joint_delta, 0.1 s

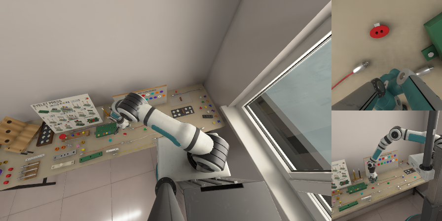R joints -57 73 74 -3 32 49, 395 514 34, 4 0 -100, 98 19 4, 21, tips 0 31 89, -17 8 107, 7 9 147, -8 10 147, 6 2 127. Torso joints 869. Base. Camera 7 186 996, 48 -4 -88, -8 -100 0

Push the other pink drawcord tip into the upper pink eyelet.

R507486490474511517498t500497512i496498488m500500500r500500500l512503483 B500500500
